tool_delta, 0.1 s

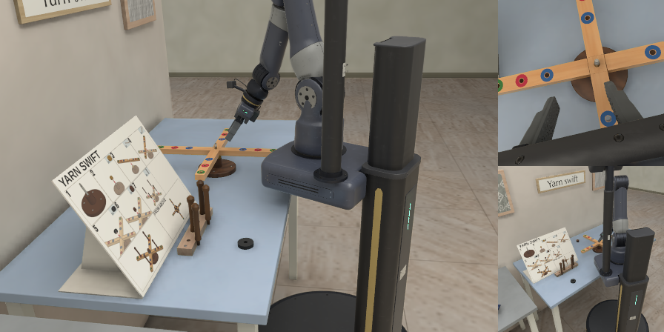R -79 523 1504, -54 84 5, 9 0 100, 61. Base. Camera 670, -1 39 92, 100 4 0

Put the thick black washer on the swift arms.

R513453477509499487500 B500500500
